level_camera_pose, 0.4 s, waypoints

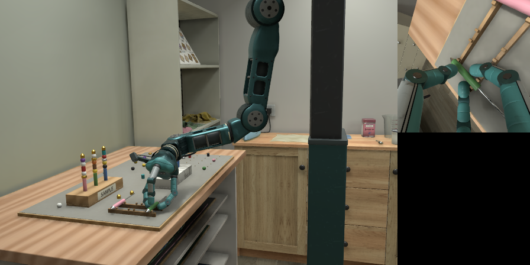R -138 365 1040, -20 74 -64, 22 67 71, 22, tips 0 -20 152, 17 10 153, -17 10 152. Base. Camera 405, 0 16 99, 100 3 0
R465591510480574436522567571022t500500500i500500500m500500500 B500500500

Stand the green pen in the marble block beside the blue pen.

R466592510480574436522567571017t500504500i497498500m503498500
